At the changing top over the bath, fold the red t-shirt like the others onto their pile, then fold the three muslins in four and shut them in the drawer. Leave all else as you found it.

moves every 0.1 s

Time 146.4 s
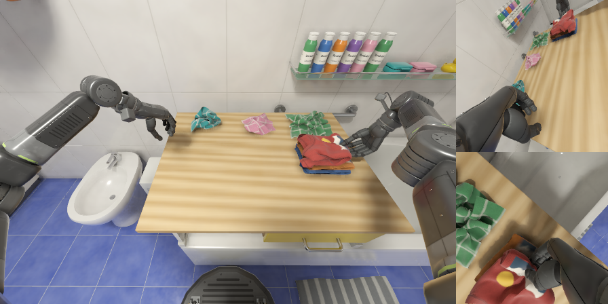C548 R615619365417556500556583501001t516540623i521558627m504555626r487555622l471556610e599560298 L444598359500600500424500435024t515472625i521434625m504434625r488433621l472431609e384569281 E500545

Rt499485501i500511498m500514499l501512499
Rt499487501i500508499m500509500r501506500l501506499
Rt500495501i500502500m500504500
Rt500500501r500501500
Rt500502500i500498500
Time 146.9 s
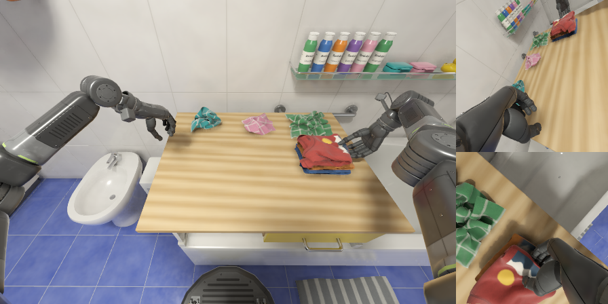C548 R615618365417556500556583501025t515526625i521567625m504566625r488567622l472568609e599560298 L444598359500600500424500435024t515472625i521434625m504434625r488433621l472431609e384569281 E500545

Rm499502501
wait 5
Rm500502500
hold
hold
R500499498500500499500e505501498
R501499498e511499493
R503498498500500497500m501502501e516497490
R504498498500500495500e517495489
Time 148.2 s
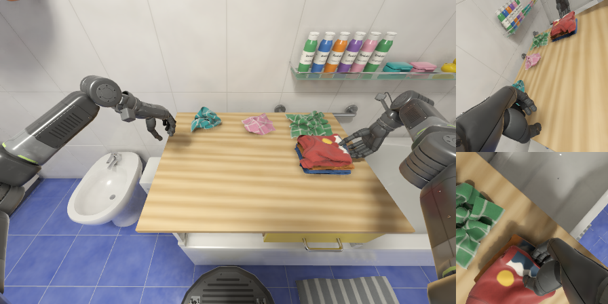C548 R616619365418557499557582501024t515527624i521566625m504567625r487567622l472568609e603560296 L444598359500600500424500435024t515472625i521434625m504434625r488433621l472431609e384569281 E500545

R505498498500500494500e515494490
R506498498500501493500e513494491
R507497498500501492500
R507497498500500491500m499499499
R506497498500499491500m499498499
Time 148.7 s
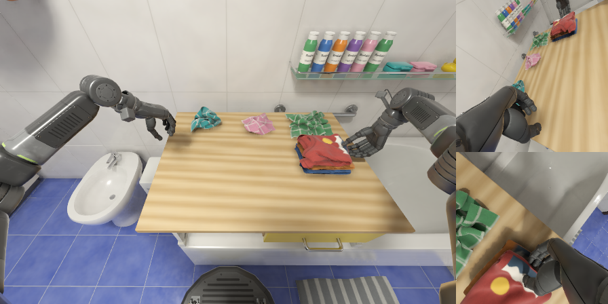C548 R620619365426568500568574500025t515527624i521566625m504568626r487567622l472568609e610556291 L444598359500600500424500435024t515472625i521434625m504434625r488433621l472431609e384569281 E500545

R506497497500499491500
R507495497501499491500m500499500
R508493498501499492500
R507490498500499492500
R506489497500499491500
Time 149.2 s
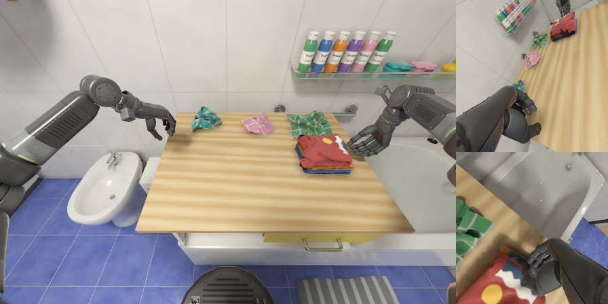C548 R624617364437578498578563502024t515527624i521566625m504566625r487567622l472568609e614553288 L444598359500600500424500435024t515472625i521434625m504434625r488433621l472431609e384569281 E500545

R505486497501499491500
R503485497501498491500
R501484497500497492500
R498483497500496493500
R496480498500495493500
